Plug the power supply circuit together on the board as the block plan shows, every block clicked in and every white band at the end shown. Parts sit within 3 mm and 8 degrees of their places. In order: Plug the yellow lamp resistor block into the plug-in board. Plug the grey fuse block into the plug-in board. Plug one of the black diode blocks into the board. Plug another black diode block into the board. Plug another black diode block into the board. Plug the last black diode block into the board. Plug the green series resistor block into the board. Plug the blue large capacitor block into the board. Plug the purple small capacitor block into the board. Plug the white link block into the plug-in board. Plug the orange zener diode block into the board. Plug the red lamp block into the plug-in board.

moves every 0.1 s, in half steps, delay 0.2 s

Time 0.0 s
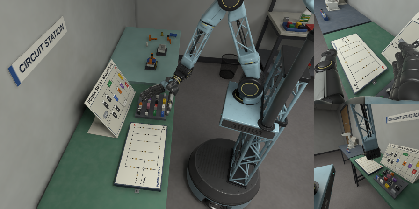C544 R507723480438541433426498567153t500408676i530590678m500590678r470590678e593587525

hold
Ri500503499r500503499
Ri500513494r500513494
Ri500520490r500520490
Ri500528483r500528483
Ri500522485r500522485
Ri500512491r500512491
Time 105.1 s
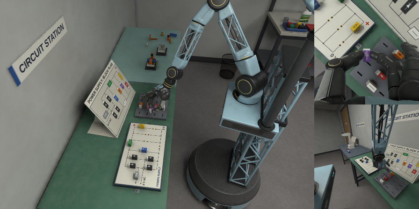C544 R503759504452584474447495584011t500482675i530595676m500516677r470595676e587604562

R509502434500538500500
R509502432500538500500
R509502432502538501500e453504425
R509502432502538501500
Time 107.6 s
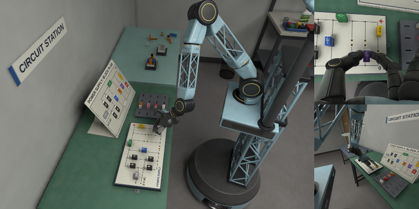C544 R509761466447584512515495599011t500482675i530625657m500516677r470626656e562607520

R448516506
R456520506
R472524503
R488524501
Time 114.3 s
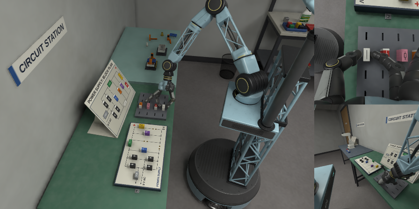C544 R523774529490584447401496513024t500475676i530625657m500522678r470625657e596623590

hold
Rt500501500m500499500
Rt500505500m500496500
hold
Rm500496500
Rt500504500m500496500
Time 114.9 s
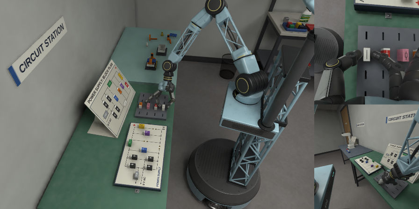C544 R523774529489584447401496513022t500476676i530625657m500521678r470625657e596623590

Rt500499500m500501500
Rt500511496i500498502m500484493r500498502
Rt500522490i500494505m500467483r500494505
R500498500t500530484i500490508m500457474r500490508
R500484500
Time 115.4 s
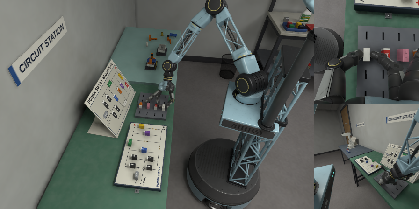C544 R523774529489584447401496513015t500480676i530625657m500518677r470625657e596623590

R501464496t500529485i500492506m500458475r500492506
R500440484i500492505r500492505
R496428466t500528486i500492505r500492505
R495440437i500492505r500492505
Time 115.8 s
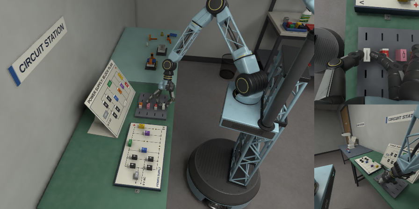C544 R523771529489584447401496513011t500482674i530615665m500517677r470615665e597620589

R493462411i500492505r500492505
R492484399i500492505r500492505
R492496395i500492504r500492504
R492502397499500502500
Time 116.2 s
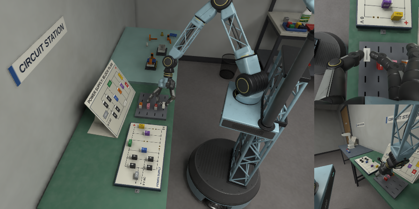C544 R522759517489584447401496513011t500482674i530605671m500517677r470605671e598611579

R494502395
R493502395i500496501r500496501
R493502395
R494504397
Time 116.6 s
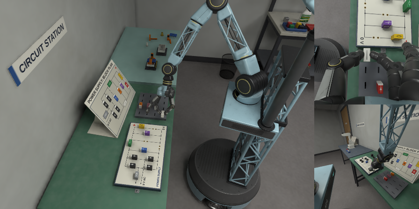C544 R520759495489584447401495513011t500482674i530597675m500517677r470597675e589610571

R494504397
R492506399499502502500
R492508405
R495508427
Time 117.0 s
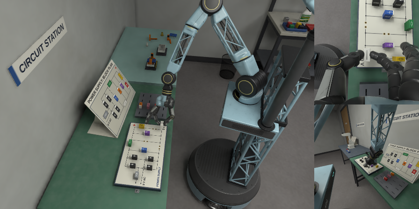C544 R519759473489584447401495513011t500482674i530594676m500517677r470594676e577609559

R497506451
R498504476
hold
hold
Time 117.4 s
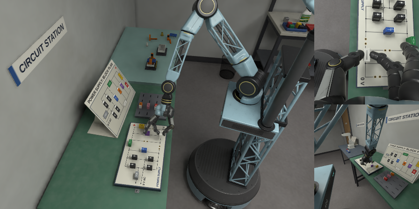C544 R517761458488584447401495514011t500482674i530594676m500517677r470594676e569611550

hold
Ri500507497r500508497
Ri500517491r500517491
Ri500518490r500518490
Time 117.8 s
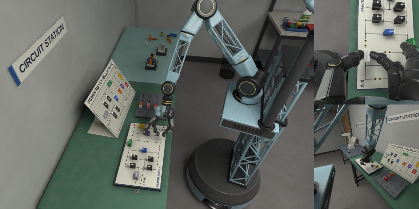C544 R517761457488584447401495514011t500482674i530594676m500517677r470594676e568611549

Ri500518489r500517489
Ri500514490r500515489
Ri500512491r500512491
Ri500509492r500509493
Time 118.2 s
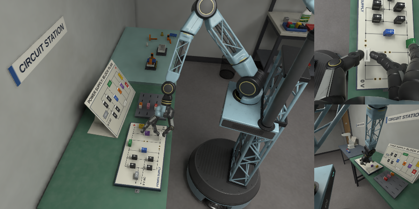C544 R517761457488584447401495514011t500482674i530613666m500517677r470613666e568611549

hold
hold
R498502484
R496504466
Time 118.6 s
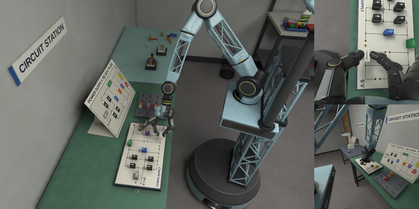C544 R517761457488584447401495514011t500482674i530625656m500517677r470626656e568611549

R495510452
R494516450
R495520460
R496524474
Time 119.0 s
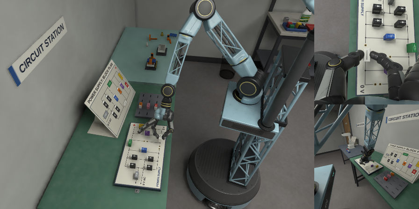C544 R517763451488584447401495514011t500482674i530626655m500517677r470626656e565612545

R499524488
R501522496
R500520500
R500520502
